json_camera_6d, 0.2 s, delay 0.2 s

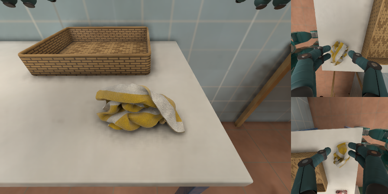R 152 -143 165, 0 74 67, 0 67 -74, 44, tips 0 -31 146, 12 30 147, -12 30 147. L -147 -140 159, -1 75 66, 0 -66 75, 44, tips 0 31 145, 12 -30 147, -12 -30 147. Base. Head 0 42. Camera 246, 0 -74 -67
{"right": {"position": [0.152, -0.143, 0.165], "rotation": [1.000, -0.002, -0.005, -0.002, 0.673, -0.739], "gripper": 0.044, "thumb": [0.000, -0.031, 0.146], "index": [0.012, 0.030, 0.147], "middle": [-0.012, 0.030, 0.147]}, "left": {"position": [-0.147, -0.140, 0.159], "rotation": [-1.000, -0.010, -0.007, 0.002, -0.665, 0.747], "gripper": 0.044, "thumb": [0.000, 0.031, 0.145], "index": [0.012, -0.030, 0.147], "middle": [-0.012, -0.030, 0.147]}, "base": [0.000, 0.000, 0.000], "head": [0.000, 0.732]}

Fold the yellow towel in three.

{"right": {"position": [0.152, -0.143, 0.164], "rotation": [1.000, -0.002, -0.005, -0.002, 0.674, -0.739], "gripper": 0.044, "thumb": [0.000, -0.031, 0.146], "index": [0.012, 0.030, 0.147], "middle": [-0.012, 0.029, 0.147]}, "left": {"position": [-0.147, -0.140, 0.159], "rotation": [-1.000, -0.010, -0.007, 0.002, -0.665, 0.747], "gripper": 0.044, "thumb": [0.000, 0.032, 0.145], "index": [0.012, -0.030, 0.147], "middle": [-0.012, -0.029, 0.147]}, "base": [0.016, 0.000, 0.000], "head": [0.000, 0.731]}
